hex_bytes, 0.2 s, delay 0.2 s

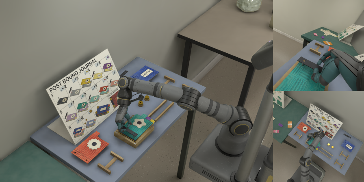R -5 1207 1150, 34 90 -27, -63 0 -77, 6, tips 15 25 90, 16 51 92, 5 38 53. Base. Camera 1264, 2 64 76, 100 -4 0

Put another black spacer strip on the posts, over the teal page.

7EB7FB825800800800FFF800800800800800800800800800800800800
